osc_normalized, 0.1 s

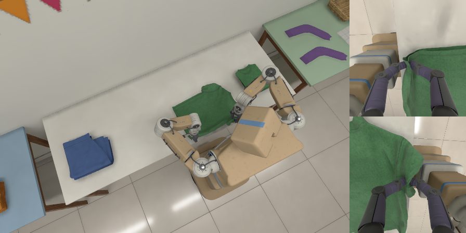R 243 -141 76, -8 0 -100, -100 0 8, 0, tips 0 -9 143, 0 8 144. L 256 183 48, -7 0 -100, 100 0 -7, 0, tips 0 9 143, 0 -7 144. Base. Camera -10 423 1512, 30 -12 -94, -44 -90 -2

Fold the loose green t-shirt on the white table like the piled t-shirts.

[0.044, 0.007, 0.022, 0.003, 0.018, 0.001, 1.00, 0.000, 0.000, 0.000, 0.000, 0.000, 0.000, 0.020, 0.002, 0.012, -0.011, 0.011, -0.002, 1.00, 0.000, 0.000, 0.000, 0.000, 0.000, 0.000, 0.000, 0.000, 0.000]
